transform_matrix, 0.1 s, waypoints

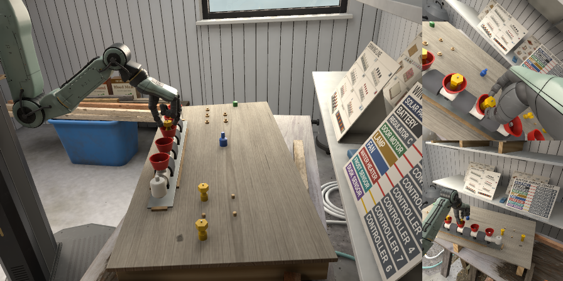R 471 -82 851, 0 0 -100, 98 -22 0, 16, tips 16 31 149, 25 78 150, 8 54 84, -14 50 74. Base. Camera 396 -1098 1264, 19 88 -44, 97 -24 -7
matrix: 0.222 0.975 0.000 0.471 0.975 -0.222 0.004 -0.082 0.004 -0.001 -1.000 0.851; gripper: 0.016; thumb: 0.016 0.031 0.149; index: 0.025 0.078 0.150; middle: 0.008 0.054 0.084; ring: -0.014 0.050 0.074
base: 0.000 0.000 0.000

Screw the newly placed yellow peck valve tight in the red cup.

matrix: 0.211 0.977 0.000 0.471 0.977 -0.211 0.004 -0.082 0.004 -0.001 -1.000 0.852; gripper: 0.006; thumb: 0.001 0.039 0.149; index: 0.038 0.070 0.150; ring: -0.014 0.050 0.073
